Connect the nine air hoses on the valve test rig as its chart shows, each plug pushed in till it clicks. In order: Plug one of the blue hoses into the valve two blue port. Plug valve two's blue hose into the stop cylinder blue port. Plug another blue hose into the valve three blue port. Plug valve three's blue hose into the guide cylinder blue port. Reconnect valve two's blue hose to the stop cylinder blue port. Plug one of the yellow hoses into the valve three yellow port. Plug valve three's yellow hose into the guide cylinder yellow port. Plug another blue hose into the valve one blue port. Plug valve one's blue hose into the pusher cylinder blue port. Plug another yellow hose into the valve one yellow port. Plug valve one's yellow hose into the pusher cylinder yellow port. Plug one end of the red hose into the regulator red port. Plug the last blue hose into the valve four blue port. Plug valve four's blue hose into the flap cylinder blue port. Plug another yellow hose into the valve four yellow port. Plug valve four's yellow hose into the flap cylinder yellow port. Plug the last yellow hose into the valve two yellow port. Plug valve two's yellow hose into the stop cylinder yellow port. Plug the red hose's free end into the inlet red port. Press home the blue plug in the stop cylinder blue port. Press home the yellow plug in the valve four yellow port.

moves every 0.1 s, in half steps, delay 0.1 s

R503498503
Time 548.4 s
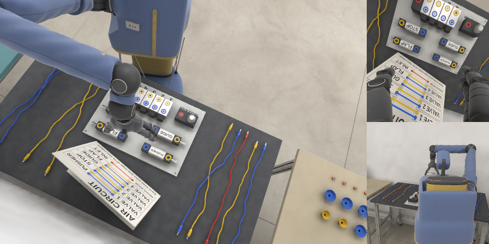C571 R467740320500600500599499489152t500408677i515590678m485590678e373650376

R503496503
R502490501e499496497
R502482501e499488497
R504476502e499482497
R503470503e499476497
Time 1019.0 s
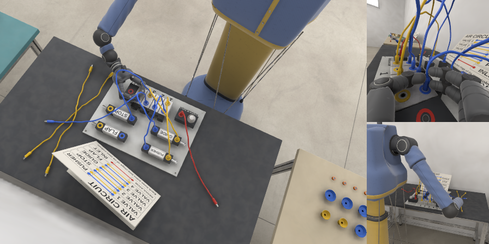C571 R467793381556512418419487443013t500481658i515515659m485517659e477740539

Rm500506501
Rt500498499i500503500
Rt500500499
R500494504
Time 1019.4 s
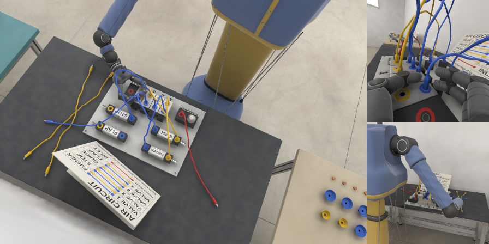C571 R467793381556511418419487443026t500475658i515524660m485523660e477740539

R495488513
R485482524
R477476540
R467470553
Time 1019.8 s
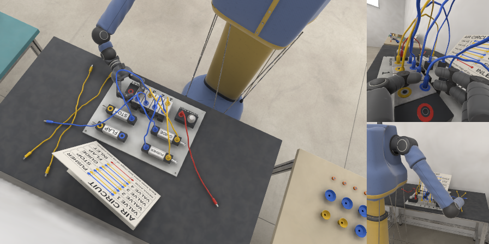C571 R464790386556511418419487443025t500475658i515524660m485523660e476737543

R458460563
R457462562t500493500i500507500m500508500
R454466552
R446476536496496498500m500506500
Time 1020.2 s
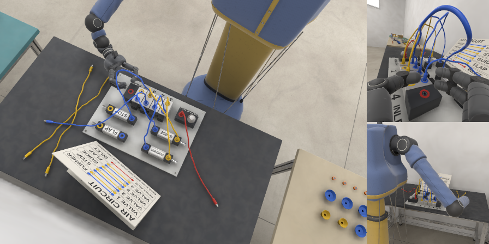C571 R455783398556511418419487443035t500470658i515528660m485528660e472728551

R431482521495490496500
R418488509495488496500
R415490497499488502500
R420492490504490510500
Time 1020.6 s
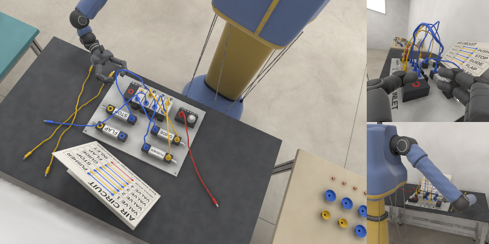C571 R438781401562509422423486438040t500468658i515530660m485530660e457721542

R423492487506492516500e426456434
R426496484509492519500
R431498479510492522500
R429498477511492524500
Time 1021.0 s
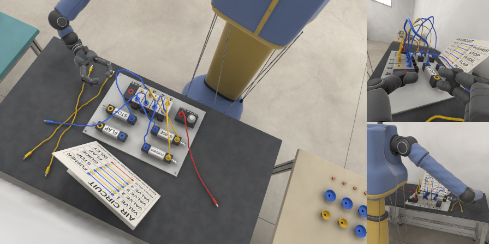C571 R422781398564520426429481433040t500468658i515530660m485530660e443712530

R427500473512492529500
R427502472513492531500
R428502470515492537500
R433502469515492537500
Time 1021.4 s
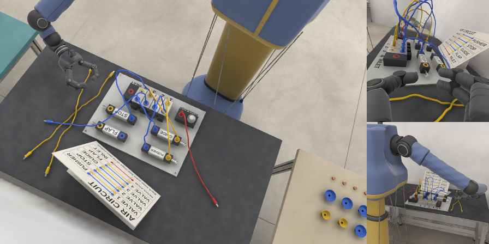C571 R406783392562540432438472427040t500468658i515530660m485530660e433703517

R437502469515492537500
R440504466517492537500
R445504466519492538500e467458445
R449504466519490538500e464446446
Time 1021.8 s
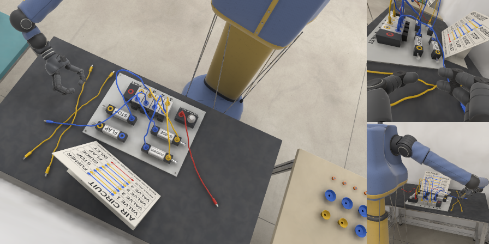C571 R392785386553561441450466420040t500468658i515530660m485530660e426696506

R450504468519490536500e470454442
R454504470519490536500
R457506469522490535500
R459506468523488533500
